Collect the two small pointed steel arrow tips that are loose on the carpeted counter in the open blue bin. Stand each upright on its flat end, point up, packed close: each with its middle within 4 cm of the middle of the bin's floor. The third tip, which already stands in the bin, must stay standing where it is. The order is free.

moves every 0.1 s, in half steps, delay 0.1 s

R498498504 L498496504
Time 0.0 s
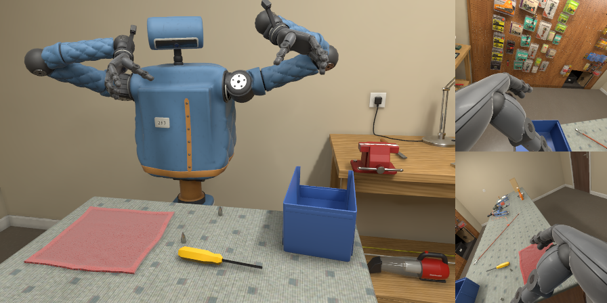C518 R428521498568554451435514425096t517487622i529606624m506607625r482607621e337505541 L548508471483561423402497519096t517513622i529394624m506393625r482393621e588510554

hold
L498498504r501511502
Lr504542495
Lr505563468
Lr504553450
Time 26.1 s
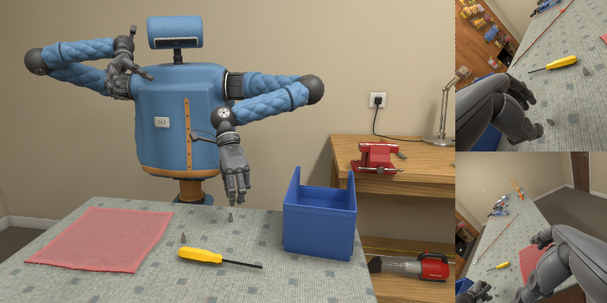C518 R428521498568555451435514425096t517487622i529606624m506607625r482607621e337504542 L500592443503600492471509595033t517477623i526428624m506428624r487460567e562531504

L492530499t500497500i500504500m500505500
L492532499t500497500i500504500
L496532500t500496500i500504500m500505500
L497528501i500504500m500505500
L499522502t500497500i500504500
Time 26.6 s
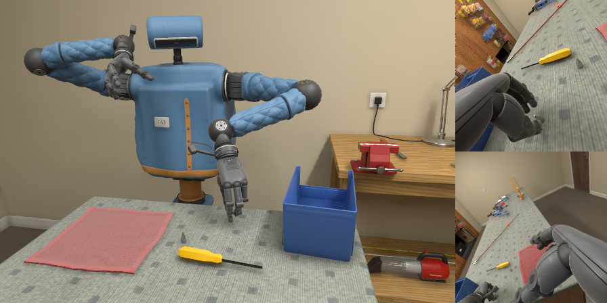C518 R428521498568555451435514425096t517487622i529606624m506607625r482607621e337504542 L498601442503600492471509595022t517473623i525433624m506435624r487460567e560535502

L499514502t500496500i500504500m500505500
L499506502t500496500i500504500m500505500
L499502502t500496500i500504500m500505500
Lt500496500i500504500m500505500
Lt500496500i500504500m500505500
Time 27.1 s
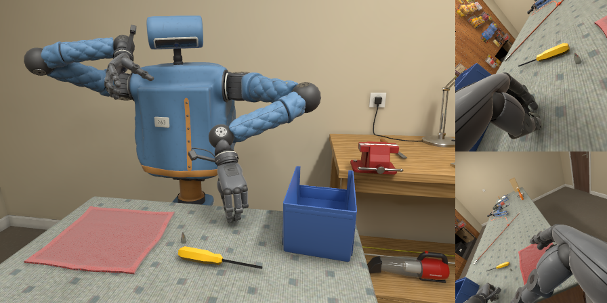C518 R428521498568555451435514425096t517487622i529606624m506607625r482607621e337504542 L498605442503600492471509595010t517468624i525439624m506442624r487460567e559537501

Lt500496500i500504500m500505500
Lt500496500i500504500m500504500
Lt499500500i500504500m500500499
Lt500499499i500502500m500501499
Lt500495498i500501499m500503498
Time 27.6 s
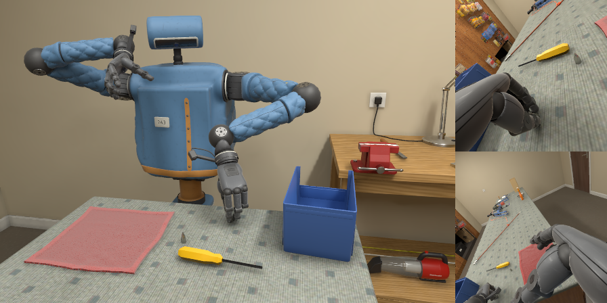C518 R428521498568555451435514425096t517487622i529606624m506607625r482607621e337504542 L498605442503600492471509595004t517465624i524444625m506446625r487460567e559537501

Lt501491498i500502499m500505499r500500497
Lt501491498
L498494504i500503499r500500497
L501484503r500500497
L501470503i500504498r500500497
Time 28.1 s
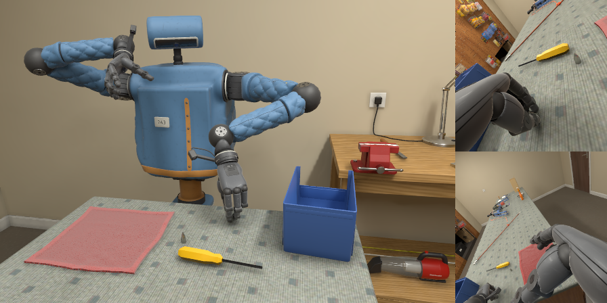C518 R428521498568555451435514425096t517487622i529606624m506607625r482607621e337504542 L498604442503600492471509595001t517463623i524443625m506448625r487460564e559537501

L503448503493500501500r500500497
L505428502486500503500
L514416502476500500500r500500497
L522410501467500501500
L536412498465500500500e540484537
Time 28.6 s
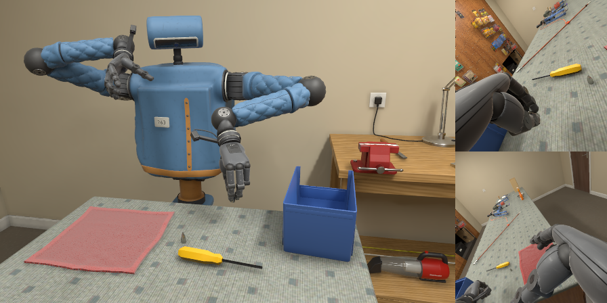C518 R428521498568554451435514425096t517487622i529606624m506607625r482607621e337504542 L501587441502597477471522593001t517463624i524444624m506448625r487459559e564532505

L550418496468500499500t500492497i500504499m500504498r500499499e543484543
L566430489477500497500t500491497i500505499r500499499
L582446483490500493500r500499499
L593462477502498495500r500499499
L597480477513498495500t501494498i499506497m500501499r500499499
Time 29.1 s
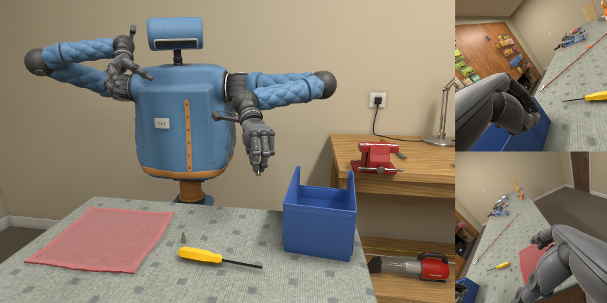C518 R428521498568554451435514425096t517487622i529606624m506607625r482607621e337505542 L518568437504591458472541587000t517460622i524444624m506451623r487458557e576530518

L594492475523500497500t501495499i500504499m500502499r500499499
L590504474532500501500e510490517
L585522476535500504500
L564528482527500503500t500496499m500503499
L531518494513500501500
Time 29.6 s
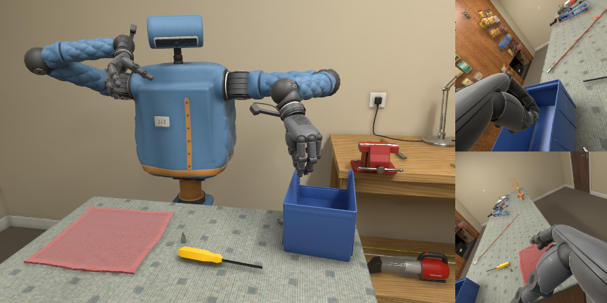C518 R428521498568554451435514425096t517487622i529606624m506607625r482607621e337504542 L544571430504599484471517594000t517457622i524446624m506451623r486457556e582529526

Lt501495498i500504498
hold
Lt500501500i500502500m500499500r500499499
L496494505500504496500i500501500r500500501
L491492507500508491500r500501503
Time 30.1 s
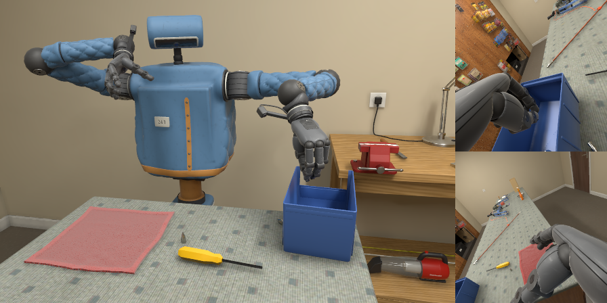C518 R428521498568555451435514425096t517487622i529606624m506607625r482607621e337504542 L546572430504599486472514595000t517457622i524446624m506451623r486457556e582529526

L484488511499512487500r500502504
L478484515499516482500r500501503
L475484517497518477500r500501502
L472484518499520473500
L472486520499522473500r500500501
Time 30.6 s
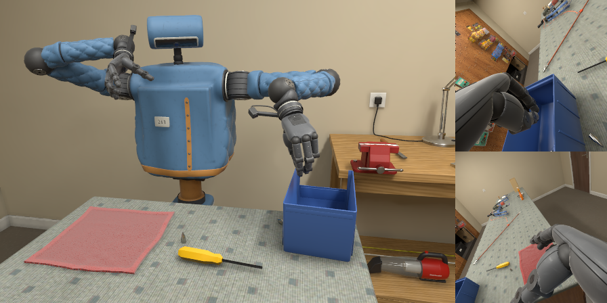C518 R428521498568555451435514425096t517487622i529606624m506607625r482607621e337504542 L542569433518597484489519598000t517458622i524446624m506451623r487459560e581529526

L471488522499522473500
L471490522499522473500
L469492521499522473500
L469494521499522473500
L469496521499522473500
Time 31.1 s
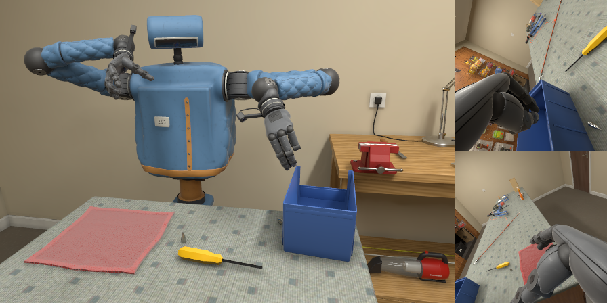C518 R428521498568555451435514425096t517487622i529606624m506607625r482607621e337504542 L534567438539589476515520597000t517458622i524446624m506451623r487459561e580528524

L471498522498522475500
L471500522498522475500
L471502522499522473500
L473504521499520473500
L474504519499518478500
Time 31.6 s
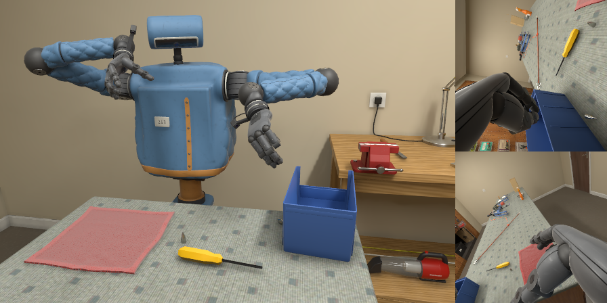C518 R428521498568555451435514425096t517487622i529606624m506607625r482607621e337504542 L527567443553577465539515591000t517458622i524446624m506451623r487459561e579528522

L479502517499516482500
L485500513499512487500
L490500509500508491500
hold
L498498504
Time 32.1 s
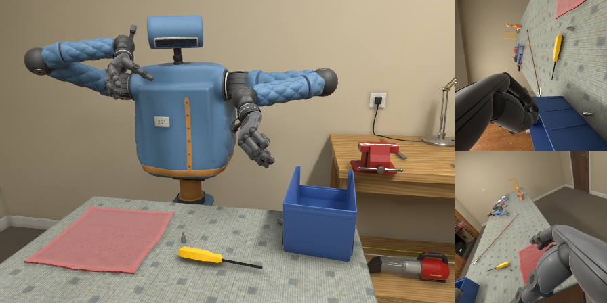C518 R428521498568555451435514425096t517487622i529606624m506607625r482607621e337504542 L523568445559569457551509585000t517458622i524446624m506451623r487459561e578528520

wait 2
R498500504 L498498504
R499510502e501526487 L499508502e498516495
R499526502e503552477 L497526501e499544493
R498540499e504566476 L500540500e499564493
R498548499e504570476 L500548500501500498500e501572494
R499548502e503566477 L499548502e501568494
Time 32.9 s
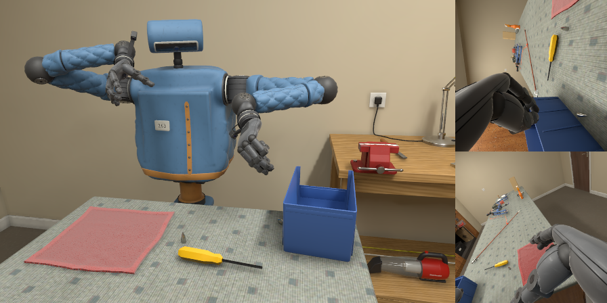C518 R428527497568555451435514425096t517487622i529606624m506607625r482607621e338514538 L523574445559569458551509586000t517458622i524446624m506451623r487459561e578536520

R498544504e504558482 L498544504500500500500e501560494
R498540504e504554482 L498538504e501556494
R500540504e504554482 L498538504e501560494
R500540504e504552482 L498538504e501562494
R500536504e504550482 L501534503e501560494
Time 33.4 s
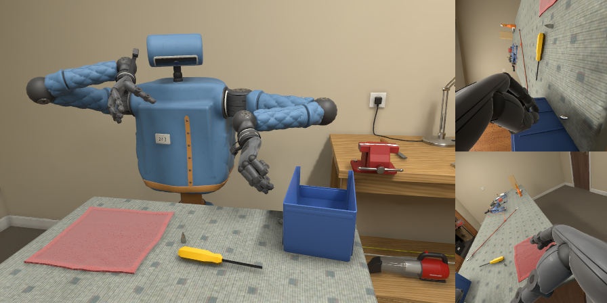C518 R428540497568555451435514425096t517487622i529606623m506607625r482607621e339530532 L523587445559569458551508586000t517458622i524446624m506451623r487459561e578553519

R499524506e505542483 L500524504e501554494
Re505526489 Le498534495
L498496504
hold
R498502504
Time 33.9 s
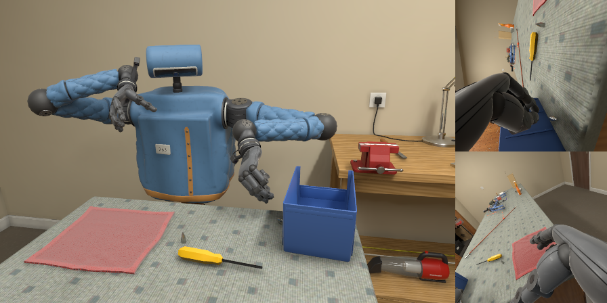C518 R428545497568554451435514425096t517487622i529606623m506607625r482607621e340538529 L523593445559569458551509586000t517458622i524446624m506451623r487459561e579564518

hold
hold
Lt499504501i500496501m500501499
Lt499517504i502482504m500508489r500500501
Lt498537504i503467504m500511471r500501503
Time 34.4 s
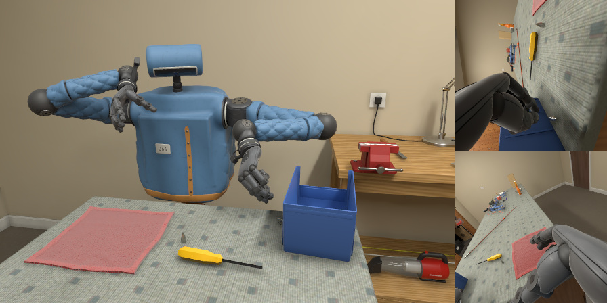C518 R428546498568555451435514425096t517487622i529606623m506607625r482607621e340538529 L523593446559569458551508586000t517458622i524445625m506451623r487459561e579564518

Lt499544500i504463500m500507462r500501504
Lt501535497i503466495m500498465r500501505
Lt501524495m500495480
R498498504
Lm500498497
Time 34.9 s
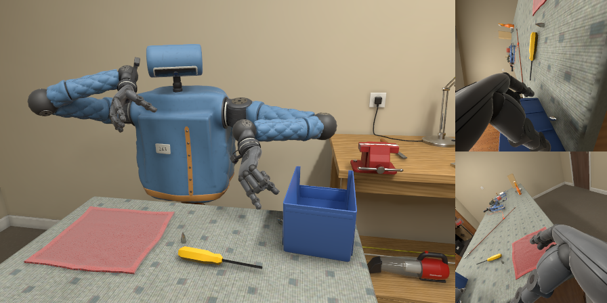C518 R428546498568555451435514425096t517487622i529606623m506607625r482607621e340538529 L523593446559569458551508586060t517506624i528402626m506458578r487460566e579564518

Lt500501500i500498499
L500500500t500488502i500504500
L503502499t500483500i499510500
L505506498t500484497i499508499
L506508496t500489491
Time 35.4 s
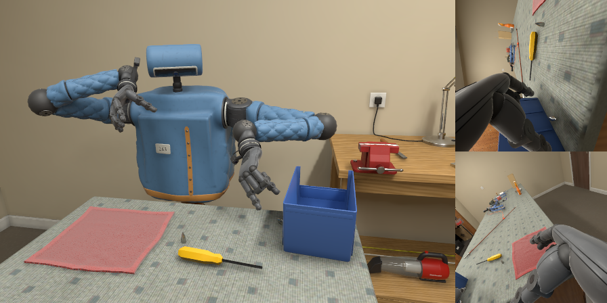C518 R428546498568555451435514425096t517487622i529606623m506607625r482607621e340538529 L523594445559569458551508586055t517502624i528405627m506456575r487460567e579564518

L507510494t501489486i500505493
L508512492t500489487i499510486
L509510493t500489492i499511485
L509510495t500490497i500510489
L507510494t500489500i499510496
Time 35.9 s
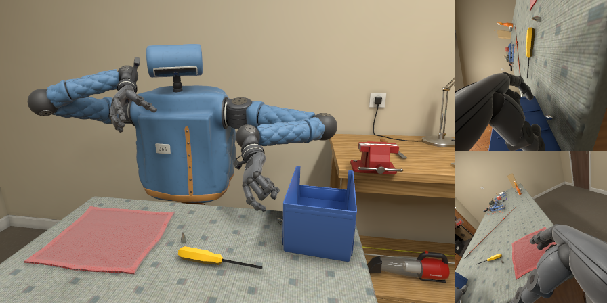C518 R428546498568555451435514425096t517487622i529606623m506607625r482607621e340538529 L526597443559569458551508586028t517483608i527421613m506456575r487460567e580565519

L508510492498498499500t500496500i499510499
L509510493i500505500
L507510494i500505500
L506508496i500504500
L505506498t500498500
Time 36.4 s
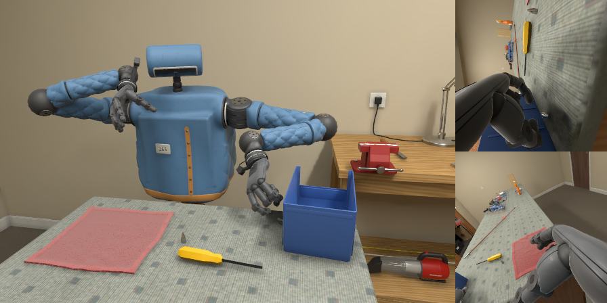C518 R428546498568555451435514425096t517487622i529606623m506607625r482607621e340538529 L528601440560569458550509586015t517476608i526432609m506456575r487460567e580566520

L503502499t500496500
Lt500498499i500502499m500500499r500500499
L499498502t500499500i500499500m500501500r500499500
Li500501500r500500499
Lt500499500i500499500r500500501
L503500499500502500500t500499500
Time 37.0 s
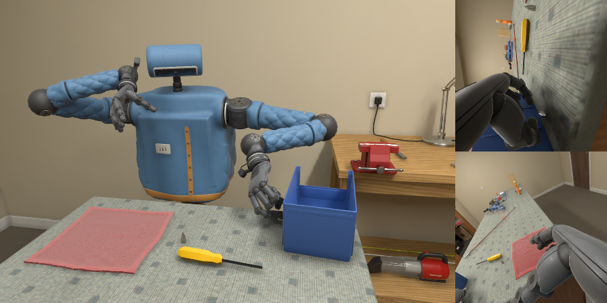C518 R428546498568555451435514425096t517487622i529606623m506607625r482607621e340538529 L529602439560568458550509586011t517473608i526435609m506456575r487459566e580566521

L509506495500504500500
L513512490499504502500
L514516489499506502500
L510516491
L504512495500504500500
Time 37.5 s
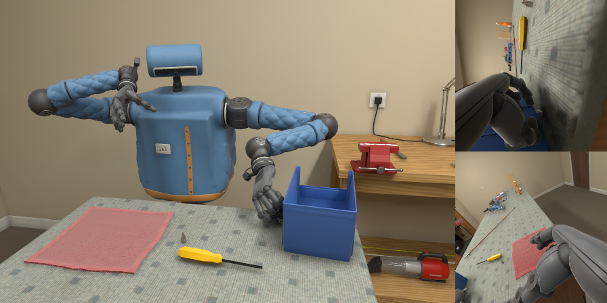C518 R428546498568555451435514425096t517487622i529606623m506607625r482607621e340538529 L532605437558569456553509584010t517472608i526435609m506457575r487460567e581566523

L501508498
L503506499500502500500
hold
L499500502i500500501
hold
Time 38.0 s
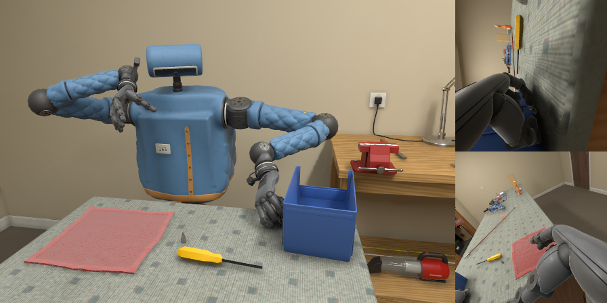C518 R428546498568555451435514425096t517487622i529606623m506607625r482607621e340538529 L533608436556569455555509583010t517472608i526436608m506457575r487460567e582566524

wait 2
Lt500495500i500504501
hold
Li500505500
Li500505500
Li500505500
Lt500498500i500502500
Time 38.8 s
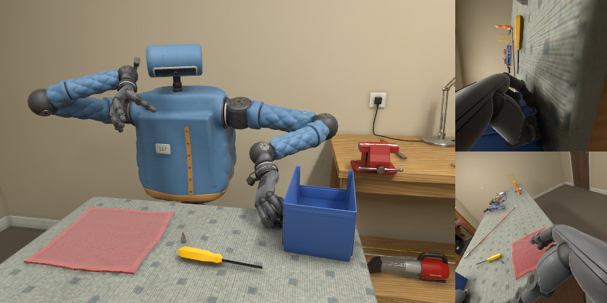C518 R428546498568555451435514425096t517487622i529606623m506607625r482607621e340538529 L533608435556569455555510583003t517468608i525440609m506457575r487460567e582566524

Lt500501499i500501499r500500499
Lt501498498i500503498m500500498r500500497
Lm500500497
Lt500496499i499505499r500500497
Li500505498m500500497r500500497
